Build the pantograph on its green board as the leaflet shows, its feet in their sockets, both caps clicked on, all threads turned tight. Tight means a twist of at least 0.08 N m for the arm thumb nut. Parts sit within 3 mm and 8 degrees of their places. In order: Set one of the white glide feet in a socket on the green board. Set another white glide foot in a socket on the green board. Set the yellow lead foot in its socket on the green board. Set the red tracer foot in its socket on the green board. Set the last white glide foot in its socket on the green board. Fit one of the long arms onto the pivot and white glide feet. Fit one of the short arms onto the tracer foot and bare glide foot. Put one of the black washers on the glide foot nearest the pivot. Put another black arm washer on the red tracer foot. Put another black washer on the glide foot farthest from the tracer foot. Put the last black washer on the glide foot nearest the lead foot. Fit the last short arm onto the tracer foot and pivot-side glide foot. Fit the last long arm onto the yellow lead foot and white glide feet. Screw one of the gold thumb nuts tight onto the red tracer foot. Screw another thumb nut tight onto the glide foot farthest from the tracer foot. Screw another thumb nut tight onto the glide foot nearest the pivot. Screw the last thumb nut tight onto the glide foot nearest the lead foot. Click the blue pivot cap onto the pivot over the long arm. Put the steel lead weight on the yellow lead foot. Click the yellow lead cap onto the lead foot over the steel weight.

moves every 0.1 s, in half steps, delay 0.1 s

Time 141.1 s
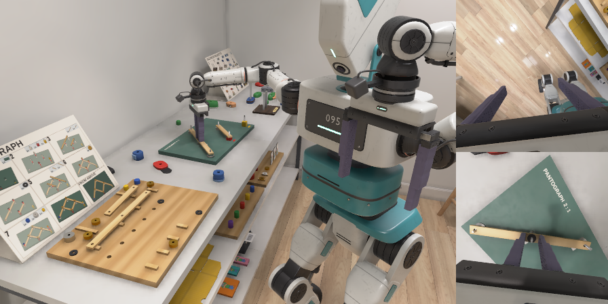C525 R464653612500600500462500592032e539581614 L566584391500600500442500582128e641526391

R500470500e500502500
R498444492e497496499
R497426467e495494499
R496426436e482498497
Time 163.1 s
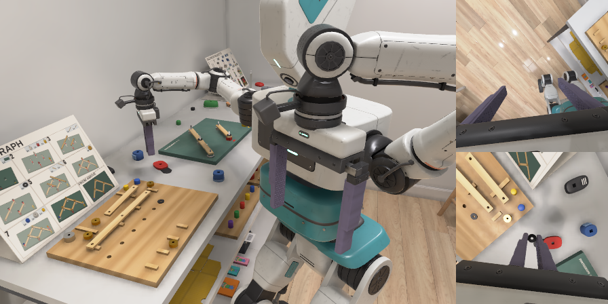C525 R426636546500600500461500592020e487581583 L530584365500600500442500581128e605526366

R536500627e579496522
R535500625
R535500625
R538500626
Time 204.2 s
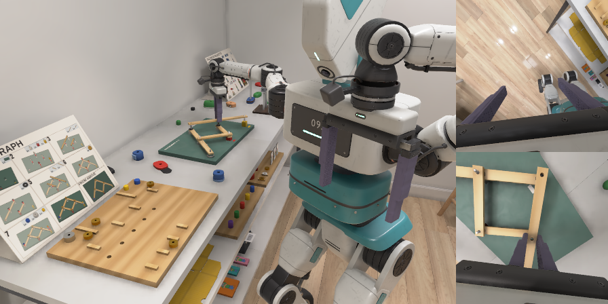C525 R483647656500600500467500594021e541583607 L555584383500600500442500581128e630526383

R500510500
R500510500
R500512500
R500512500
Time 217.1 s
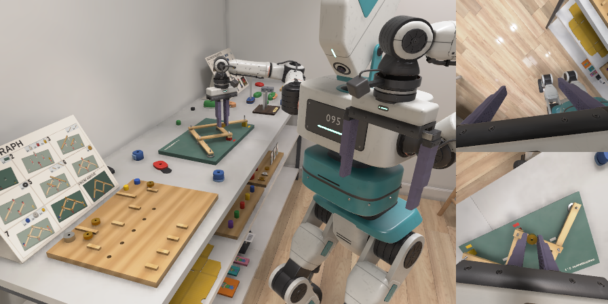C525 R490639619500600499418500443025e564582615 L567584391500600500442500581128e642526392

R512526549502488499500
R501516522502492499500
R499506505
hold
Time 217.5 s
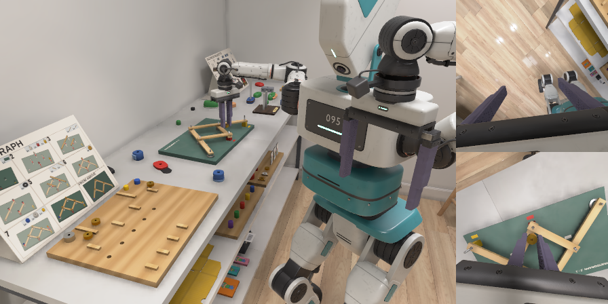C525 R493644628500600500422500437025e566582615 L567584391500600500442500581128e642526392

hold
R502500499
R504500495
R505502493
R507504492
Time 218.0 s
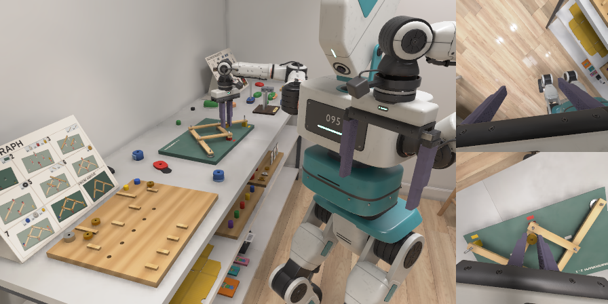C525 R493644627500600500422500437025e567582615 L567584391500600500442500581128e642526392

R507504492
R507504492e511508499
R507504492e506508499
R507502492e506502499
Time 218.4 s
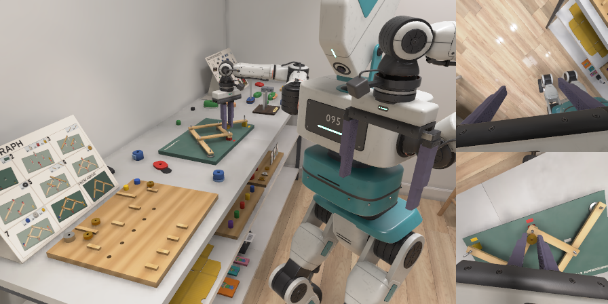C525 R495644626500600500422500437025e569583614 L567584391500600500442500581128e642526392

R507502492e506502499
R506504494
R504506495
R502508499
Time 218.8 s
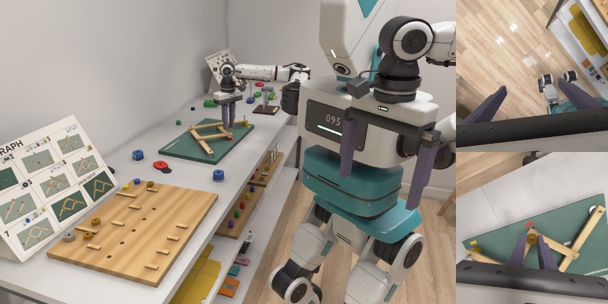C525 R496645624500600500422500437025e570584614 L567584391500600500442500581128e642526392

R500508500
R500508500
R500508500
R500510500
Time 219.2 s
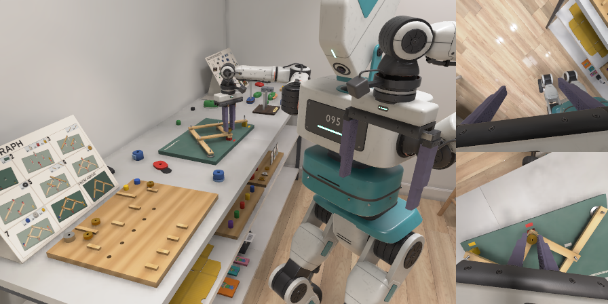C525 R496647624500600500422500437025e571584614 L567584391500600500442500581128e642526392

R500508500
hold
R500500500
hold
hold
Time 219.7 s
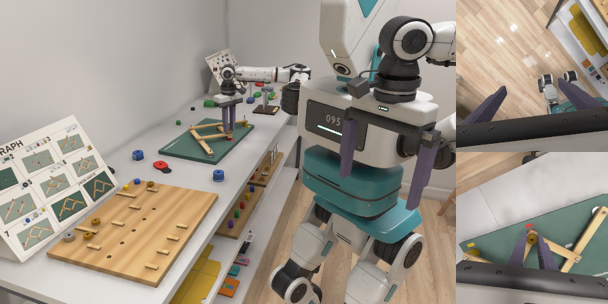C525 R496648624500600500422500437025e571584614 L567584391500600500442500581128e642526392

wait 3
R500500500500548500500
R498502501500596500500e498500501
R500502500500612500500
R500502500500612500500e500500500
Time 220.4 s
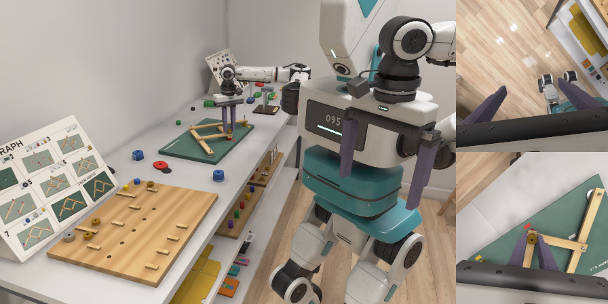C525 R496648624500600500405500468025e570584614 L567584391500600500442500581128e642526392

R500502500500614500500
R500502500500614500500e498504501
R500502500500614500500
R500502500500614500500e500500500
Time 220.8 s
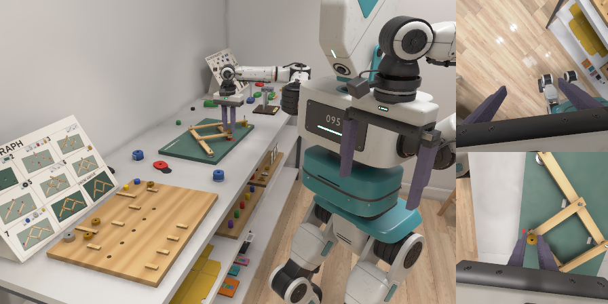C525 R496648624500600500414500551025e570584614 L567584391500600500442500581128e642526392

R500502500500614500500
R500502500500614500500e498504501
R500502500500614500500
R500502500500614500500e500500500
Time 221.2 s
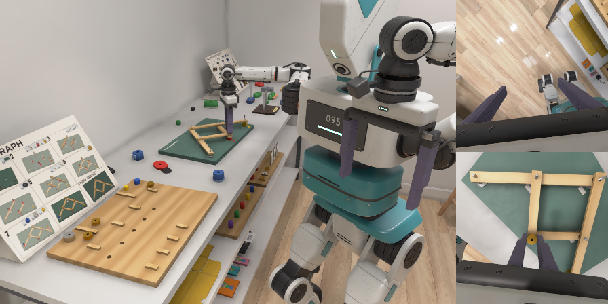C525 R496648624500600500483500599025e570584614 L567584391500600500442500581128e642526392

R500502500500616500500
R500502500500616500500e500500500
R500502500500614500500
R500502500500614500500e500500500
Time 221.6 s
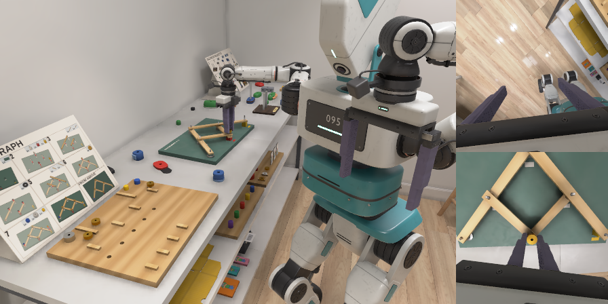C525 R496648624500600500565500576025e570583614 L567584391500600500442500581128e642526392

R500502500500614500500
R500502500500614500500e500500500
R500502500500614500500
R500502500500614500500e500500500
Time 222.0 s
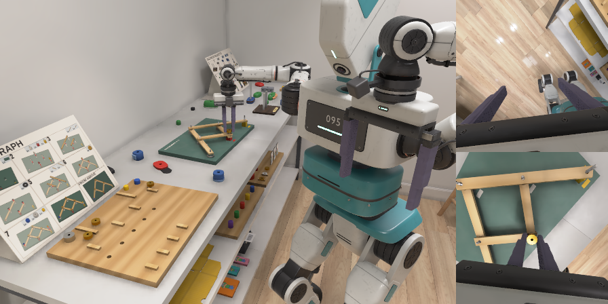C525 R496648624500600500600500500025e571582614 L567584391500600500442500581128e642526392

R500502500500614500500e500502500
R500502500500614500500
R498502501500614500500e500498500
R498502501500606500500
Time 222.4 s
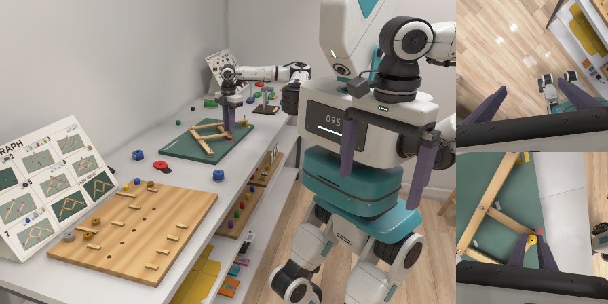C525 R496648624500600500565500424025e571582614 L567584391500600500442500581128e642526392

R498502501500566500500e498506501
hold
R498502501501504502500
hold
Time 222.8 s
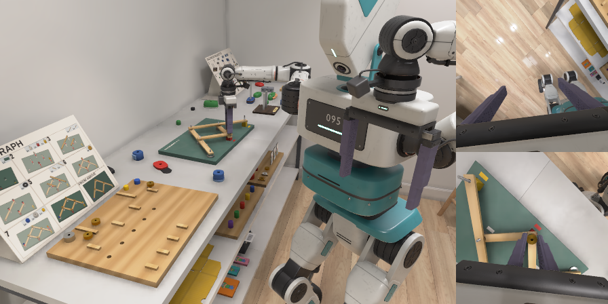C525 R496648624500600500519500402025e571582614 L567584391500600500442500581128e642525392

hold
R498502501500500500510
R498502501500500500507
hold
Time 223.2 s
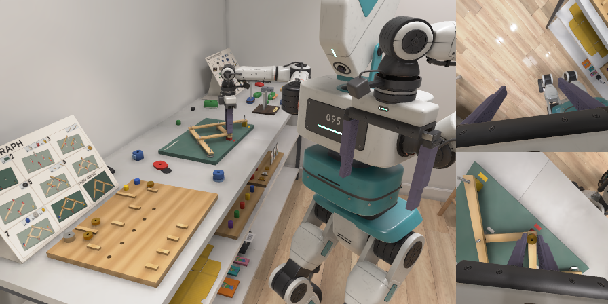C525 R496648624500600500518500402025e571583614 L567584391500600500442500581128e642526392

hold
hold
hold
R502500499500492500500
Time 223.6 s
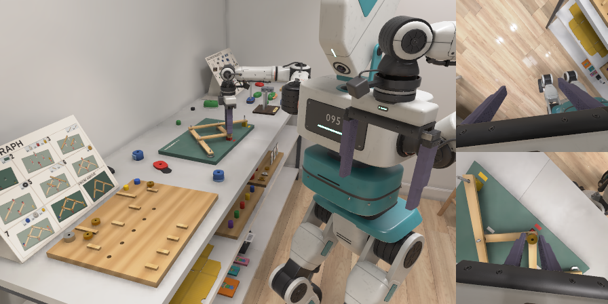C525 R496649624500600500518500402032e571583614 L567584391500600500442500581128e642526392

R500500500500454500500
R500500500500412500500e500502500
R500500500500394500500
R500500500500392500500e500502500
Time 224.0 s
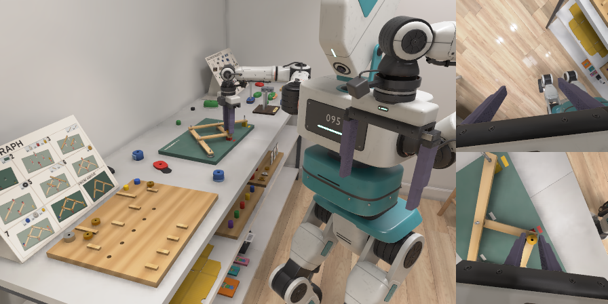C525 R496649624500600500559500419032e571583614 L567584391500600500442500581128e642526392

R500500500500392500500
R500500500500392500500e500502500
R500500500500392500500
R500500500500392500500e504506500
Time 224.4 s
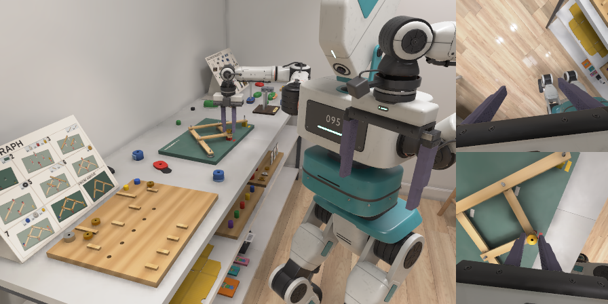C525 R496649624500600500599500488032e571583614 L567584391500600500442500581128e642526392

R500500500500392500500
R500500500500392500500e500502500
R500500500500392500500
R500500500498392501500e500502500
